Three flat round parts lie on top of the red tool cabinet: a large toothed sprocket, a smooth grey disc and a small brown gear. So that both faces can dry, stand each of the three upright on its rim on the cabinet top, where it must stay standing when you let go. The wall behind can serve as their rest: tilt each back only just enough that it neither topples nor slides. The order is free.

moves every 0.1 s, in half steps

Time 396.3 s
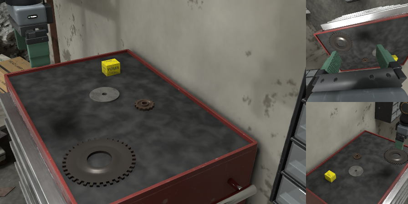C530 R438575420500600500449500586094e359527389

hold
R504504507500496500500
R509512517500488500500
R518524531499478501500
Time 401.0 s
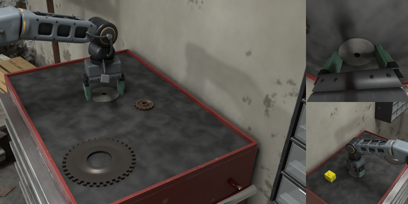C530 R466632476500600500407500465089e401566425

R501476501500500497500
R509462505498494487500
R520458511494488475500
R532462519491482463500
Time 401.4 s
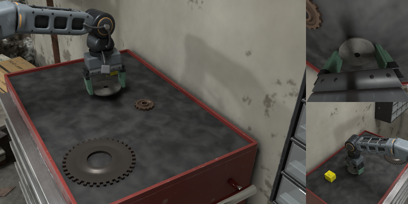C530 R469625477509600498409508460089e399564425

R539468526489476454500
R543472527488474449500
R546478530488472447500
R547482532488470447500
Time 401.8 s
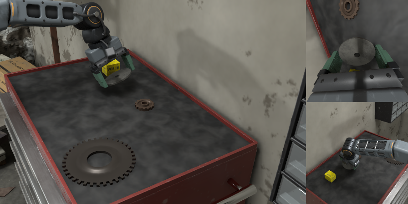C530 R478619484545589496426534442089e394562428

R549482533489468448500
R549484533489468448500
R549488533489466451500
R547490537488462452500
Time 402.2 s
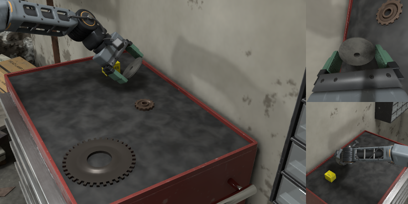C530 R488616491575566504459551425089e393562430

R549492539489460454500
R549494539489458456500
R547496537488458458500
R546500536487458462500
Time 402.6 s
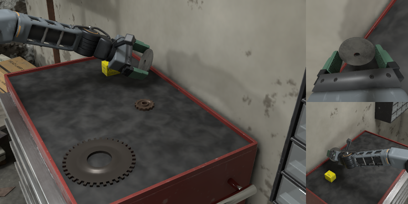C530 R499614499588540525502551414089e396568431

R543506536485458469500
R539514532487464476500
R532520525488472480500
R523520519491480486500
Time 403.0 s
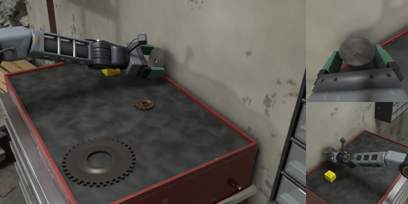C530 R507617507585526545534539414089e403578431

R516516512494486492500
R509510505
R504504501499498499500
hold
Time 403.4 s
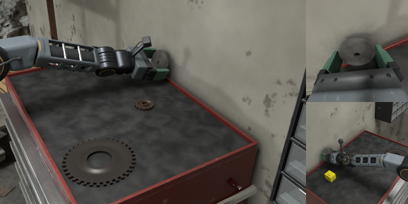C530 R509619508583524550540535415089e405583431

hold
hold
R506500503
R511500505
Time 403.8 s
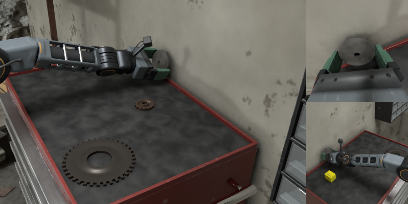C530 R510619509583525550541535415089e405584431

R513502507
R510502507
R507502504
R506502503
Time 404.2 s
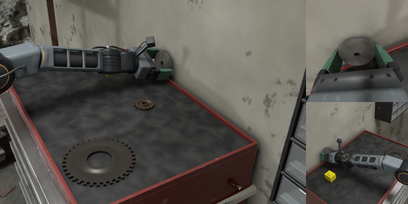C530 R512620510583525550541535415089e406590432

R506502503
R503504503
R503508503
R503514503
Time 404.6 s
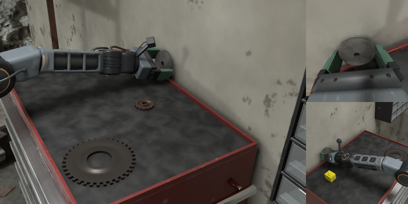C530 R512620510583524550541535416089e406593432

R503516503
hold
hold
R504506501
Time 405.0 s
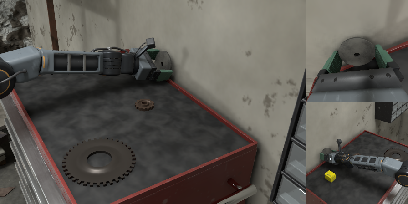C530 R512621510583524550541535415089e406594432

R504502501500500500510
hold
hold
hold
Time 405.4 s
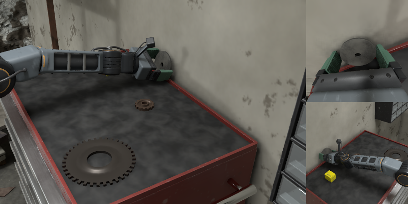C530 R512621511583524550540535415093e406593433

hold
R504504499500498500500
hold
hold
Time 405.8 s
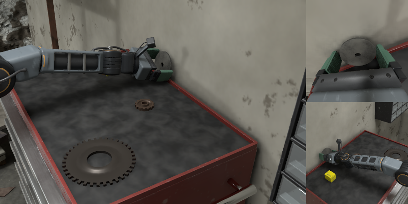C530 R512621510583525550540535415094e406593432

R501502499
R499498499
R494496494
R490494493
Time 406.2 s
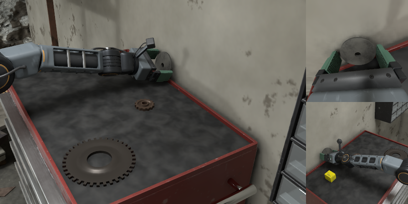C530 R511621509583524550541535416094e406590432

R489496495
R486494495501502501500
R466482495511506503500
R442466494521512504481
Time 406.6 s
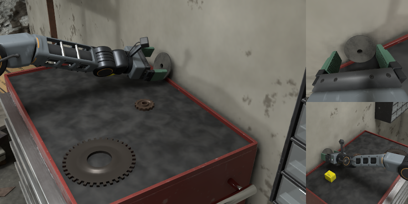C530 R505618508584523549538540417094e404581431

R429458493533522509500
R428460486544532515500
R440470476548540516500
R457482467547542517500
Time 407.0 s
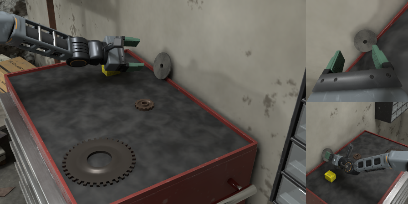C530 R491610504592518534513568428075e393565432

R485494464547542517500
R509500462550542517500
R528504463551538516500
R533504463551538513500
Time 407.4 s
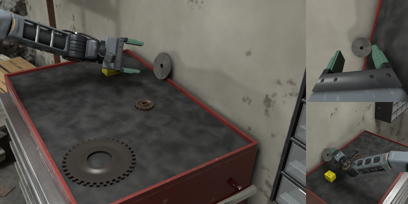C530 R494610496597522513485590459075e392564433

R529502461551538513500
R519504463550538515500
R509502462550540515500
R503504462547540515500
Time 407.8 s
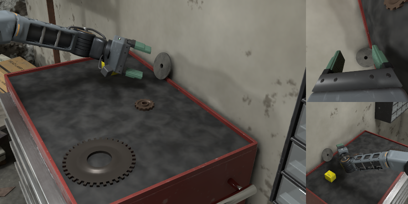C530 R498610488595531494469595502075e394567433

R502506463548540513500
R502506463548540513500
R502506463550540512500
R504506465551540510500
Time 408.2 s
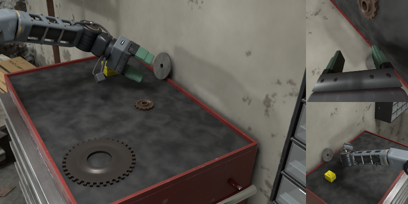C530 R498612480587545481467582546075e396568432

R505510463548540510500
R505512463548542510500
R502514466547542509500
R501516467545542510500
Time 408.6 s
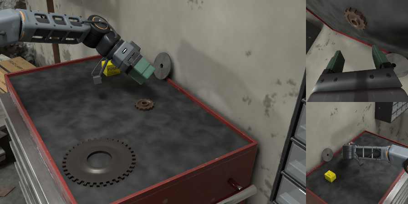C530 R499615472575560474482557580075e399569430

R498516470547542512500
R498518470547542512500
R499518472547542512500
R501520473546542513500
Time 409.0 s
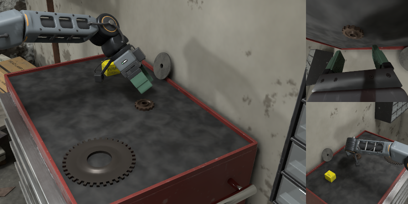C530 R499619466560576476508524597075e402570427

R501520476541540512500
R501522479536536512500
R500518486527526509500
R500514489517518505500
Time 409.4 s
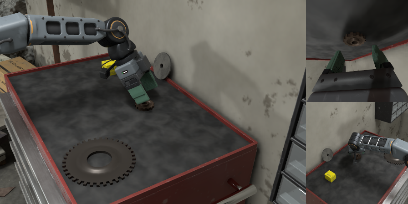C530 R499623462549585483530502595075e405571423

R500508494509510503500
R500504497503504503500
hold
R500500500
hold
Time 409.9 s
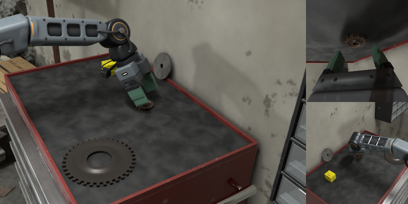C530 R499624462547587483533500594075e405572423

hold
R499510501
R496520501
R496524501
R499520501
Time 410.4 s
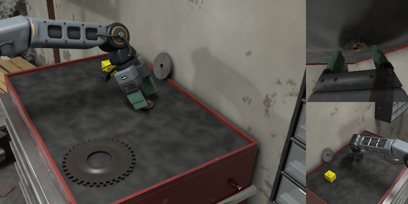C530 R499627462547587483533500594075e405572423

R500518500
R500512500
hold
R500504500
hold
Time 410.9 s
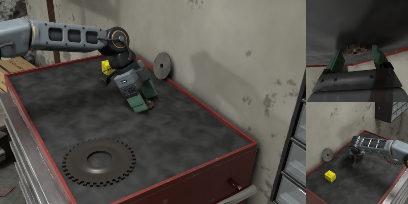C530 R498629462548586484533500594075e406572423

hold
R501504499500500500460
R501504499500500500460
R501504499500500500460
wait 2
R500504500500500500460
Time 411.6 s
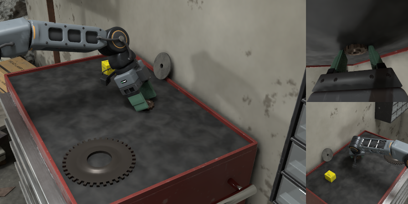C530 R498629462548586484533500594054e406572423

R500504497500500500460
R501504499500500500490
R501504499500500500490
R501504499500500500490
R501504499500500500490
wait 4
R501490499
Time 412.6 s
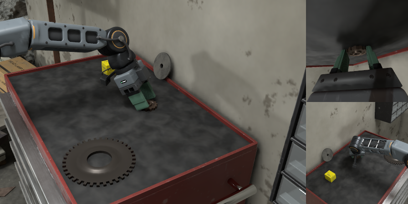C530 R498629462548586484533500594048e405572423

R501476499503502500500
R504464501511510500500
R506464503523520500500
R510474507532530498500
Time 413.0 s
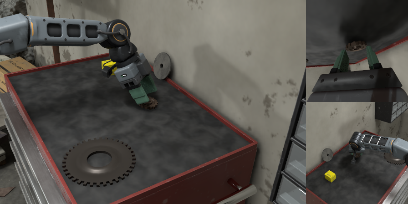C530 R499623462546588488540492591049e406571422

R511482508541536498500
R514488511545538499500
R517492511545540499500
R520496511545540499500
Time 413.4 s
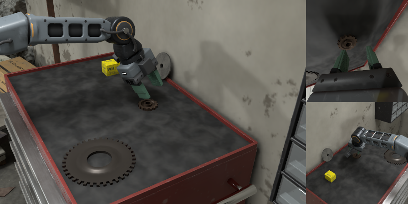C530 R502620464545589503564465568048e407571419

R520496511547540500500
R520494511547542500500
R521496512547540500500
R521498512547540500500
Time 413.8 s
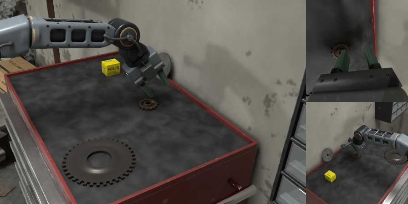C530 R507619467548586519580448530041e408571417

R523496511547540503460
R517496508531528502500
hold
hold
